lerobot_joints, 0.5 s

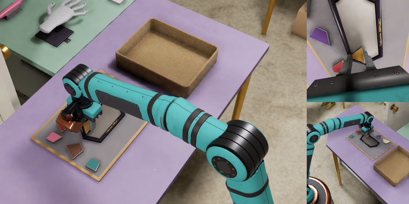R joints -11 18 90 0 72 -94, 816 148 35, 0 0 -100, -97 -26 0, 34. Camera 0 584 1301, 46 -42 -79, -66 -75 1
{"j1.pos": -11.0, "j2.pos": 18.5, "j3.pos": 89.6, "j4.pos": 0.2, "j5.pos": 71.8, "j6.pos": -94.2, "grip.pos": 31}

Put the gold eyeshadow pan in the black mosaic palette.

{"j1.pos": -11.0, "j2.pos": 18.6, "j3.pos": 89.5, "j4.pos": 0.2, "j5.pos": 71.8, "j6.pos": -94.7, "grip.pos": 49}
